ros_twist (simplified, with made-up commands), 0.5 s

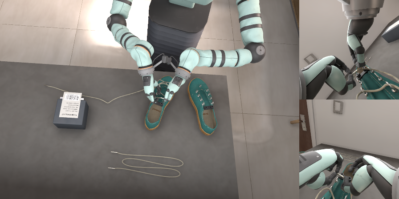R 623 31 117, 7 57 -82, 100 -2 7, 7, tips 15 25 91, 15 53 91, 5 37 62. L 624 63 111, 52 -13 -85, -84 12 -53, 0, tips 15 -32 90, 16 -43 92, 5 -38 54. Base. Camera 1020 50 1014, -39 -5 -92, -28 96 6

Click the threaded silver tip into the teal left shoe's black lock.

right_twist: {linear: {x: -0.001, y: 0.030, z: -0.023}, angular: {x: -0.31, y: 0.06, z: -0.06}}
right_gripper: {position: 0.002}
right_thumb: {thumb_x: 0.000, thumb_y: 0.008, thumb_z: 0.000}
right_index: {index_x: -0.001, index_y: -0.008, index_z: 0.002}
right_middle: {middle_x: 0.000, middle_y: 0.000, middle_z: 0.000}
left_twist: {linear: {x: -0.001, y: 0.002, z: -0.001}, angular: {x: 0.00, y: 0.00, z: 0.00}}
left_gripper: {position: 0.000}
left_thumb: {thumb_x: 0.000, thumb_y: 0.000, thumb_z: 0.000}
left_index: {index_x: 0.000, index_y: 0.000, index_z: 0.000}
left_middle: {middle_x: 0.000, middle_y: 0.000, middle_z: 0.000}
cmd_vel: {linear: {x: 0.000, y: 0.000}, angular: {z: 0.000}}
